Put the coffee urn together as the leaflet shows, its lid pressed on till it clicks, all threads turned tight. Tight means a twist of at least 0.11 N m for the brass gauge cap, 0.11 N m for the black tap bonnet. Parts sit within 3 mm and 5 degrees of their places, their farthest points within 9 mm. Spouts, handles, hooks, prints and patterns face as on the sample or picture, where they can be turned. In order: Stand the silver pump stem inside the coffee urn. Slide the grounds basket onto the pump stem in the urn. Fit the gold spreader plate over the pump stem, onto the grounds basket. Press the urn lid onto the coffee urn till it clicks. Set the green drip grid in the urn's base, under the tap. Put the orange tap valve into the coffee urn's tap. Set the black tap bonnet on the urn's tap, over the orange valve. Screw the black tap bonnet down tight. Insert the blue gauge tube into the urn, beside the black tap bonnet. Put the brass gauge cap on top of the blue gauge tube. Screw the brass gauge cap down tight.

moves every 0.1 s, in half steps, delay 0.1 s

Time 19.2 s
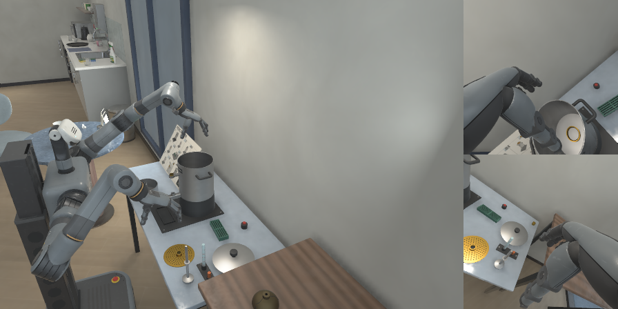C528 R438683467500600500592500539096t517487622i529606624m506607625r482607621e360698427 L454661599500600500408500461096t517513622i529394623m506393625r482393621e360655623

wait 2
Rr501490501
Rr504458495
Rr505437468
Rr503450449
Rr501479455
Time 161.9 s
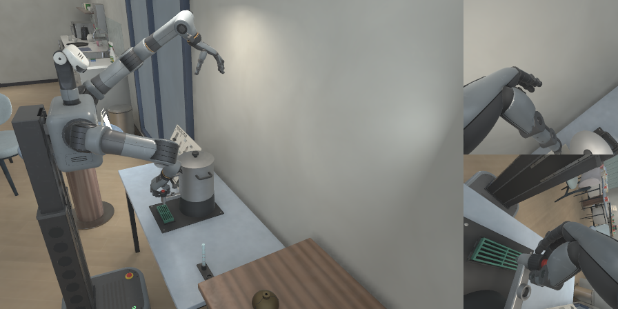C528 R412742590511588545403520484031t517523624i526571625m506570624r487541566e438639506 L473587607500600500408500461096t517513622i529394623m506393625r482393621e379581631

R497498503500506500500t502529490i499484496m500488495r500500497
R495500502500536500500t504536486i499482495m500484494e503482492
R492500501499556498500t503535486r500500497
R495500502499562498500t503535486i498481494m500484494r500500497e503476492
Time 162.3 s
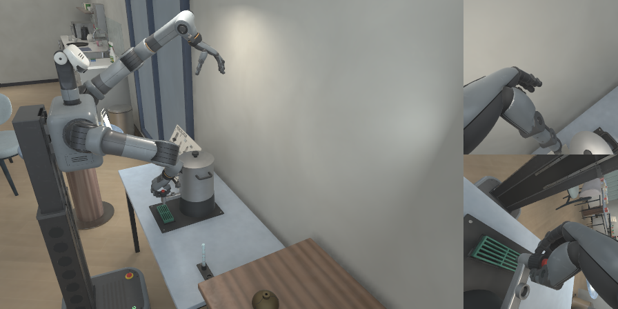C528 R412742590510589545403519485026t518526623i526569624m506568623r487541564e438639506 L473587607500600500408500461096t517513622i529394623m506393625r482393621e379580630

R493500503500560500500e496510467
R493498503501554502500r500500497e488542448
R495498504501544502500t505532488i499485496m500487496e482556445
R497498503502532499500t506535486i499484495m500486495r500501497
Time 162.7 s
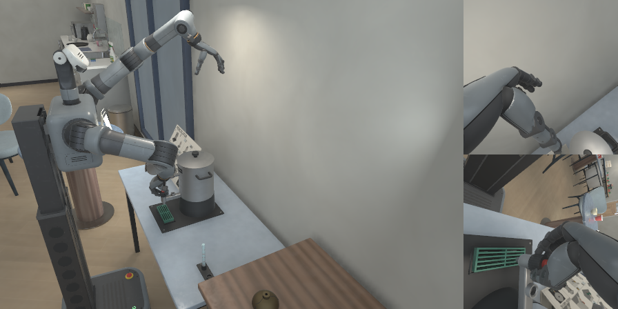C528 R412742590528589536406519527026t515525623i525567624m506567623r487541561e437639500 L473587607500600500408500461096t517513622i529394623m506393625r482393621e379580631

Rt506533487i499485496m500487495
Rt506532488i499486496r500501498
Rt506531489m500487495r500501499
Rm500488496r500501499
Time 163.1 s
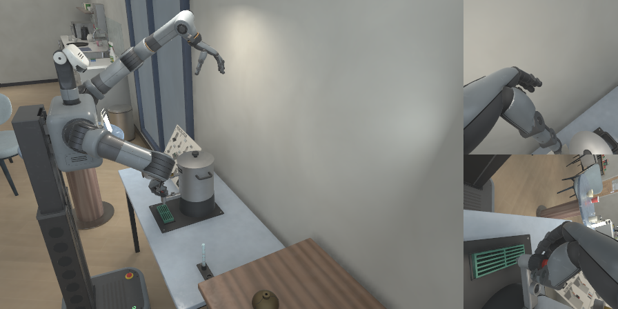C528 R412742590533589532410519540026t515525623i525567624m506567623r487542558e435646494 L473587606500600500408500461096t517513622i529394623m506393625r482393621e379580631

R499498503500506500500t506530489i499487496
R498498505500520500500
R496498506499534498500
R496498506499550498500
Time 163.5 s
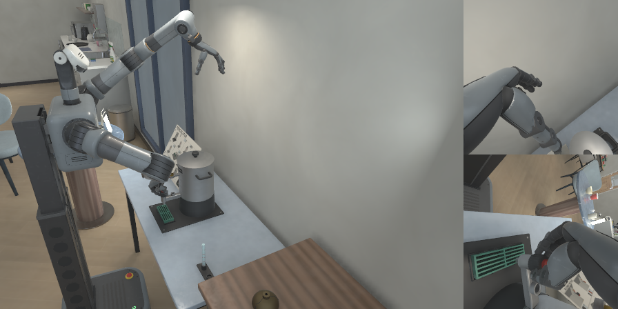C528 R411742590535589529414518548026t516525623i525567624m506567623r486543557e432652490 L473587607500600500408500461096t517513622i529394623m506393625r482393621e379580631

R497498508501562497500
R500498509501568497500
R501496508501564497500t511531489i499489497m500489496
R504496509501554497500
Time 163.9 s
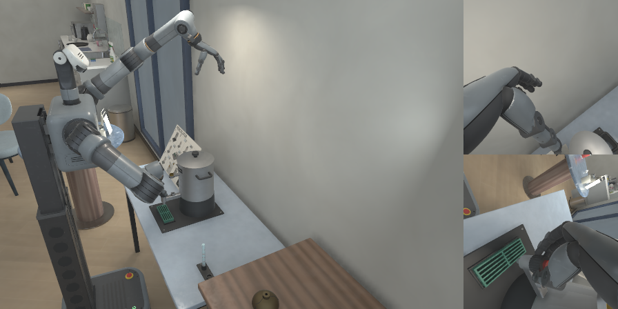C528 R411742590543589514437518575026t510524623i525565623m506567623r486543557e423666484 L473587606500600500408500461096t517513622i529394623m506393625r482393621e379580631

R508496508500538496500t514532489i499492498
R510496509500520496500
hold
Rt504527490i499493498m500486495
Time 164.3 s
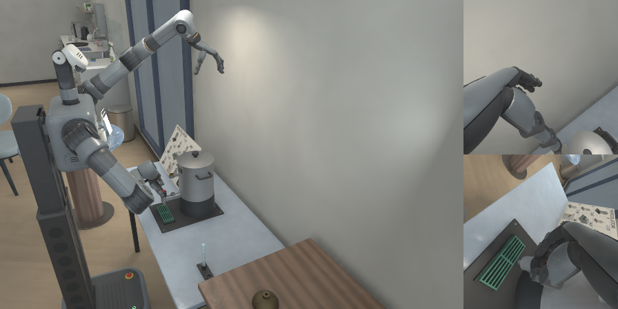C528 R410742590545589502458519589021t520528623i525563623m506568623r486543557e416674483 L472586606500600500408500461096t517513622i529394623m506393625r482393621e379580631

R514496507501504497500
Rt502525490
R514498507501508497500
R514496507501518497500
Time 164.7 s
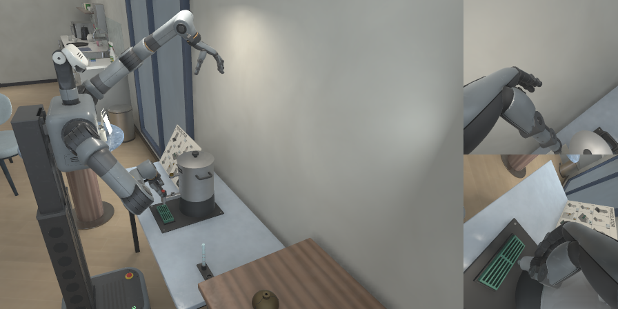C528 R410742590545589502459519590021t520528623i525563623m506568623r486543557e416675483 L472586606500600500408500461096t517513622i529394623m506393625r482393621e379580631

R515496509501534497500t502525491
R516496511498550496500
R517496510498560496500t502525491i500495499e460546529
R519496509498566496500e460546533
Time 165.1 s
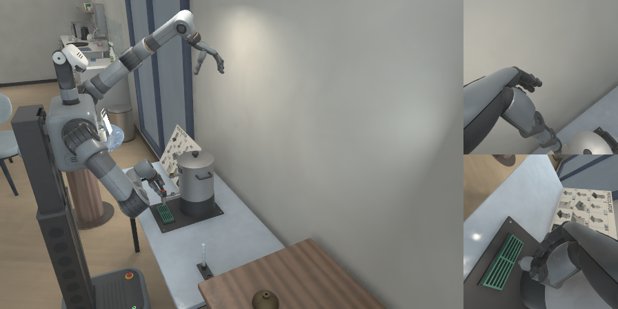C528 R409742590545589493479519596021t518528623i525562623m506568623r486543557e410681485 L472586606500600500408500461096t517513622i529394623m506393625r482393621e379580631

R525498507498562496500t501521492
R525500502498550496500t500520492i500498499
R526500499498536496500t500523492i499493498m500485496
R526500495498520496500t499520493m500486496
